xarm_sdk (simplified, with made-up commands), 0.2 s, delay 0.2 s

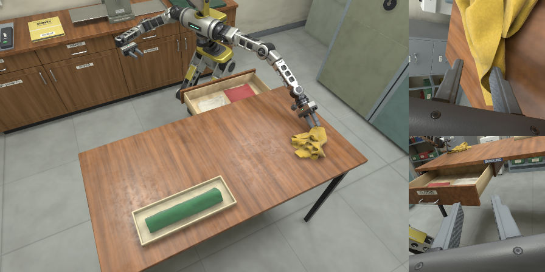R 443 -202 891, 0 100 -9, 100 0 0, 37. L 193 952 846, 29 83 -47, -15 -45 -88, 35. Base. Camera 1278 1130 1845, -48 -43 -76, -67 74 1
right.set_servo_cartesian([442.6, -202.4, 891.3, 179.8, -84.9, 89.9])
right.set_gripper_position(288)
left.set_servo_cartesian([192.6, 952.0, 846.3, -118.0, -0.3, -18.9])
left.set_gripper_position(274)
base.move(0.0, 0.0, 0.0)

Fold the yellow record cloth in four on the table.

right.set_servo_cartesian([442.6, -202.4, 890.8, 180.3, -84.9, 89.3])
left.set_servo_cartesian([194.1, 950.7, 844.6, -118.0, -0.3, -18.9])
left.set_gripper_position(305)
base.move(0.1, 0.0, 0.0)
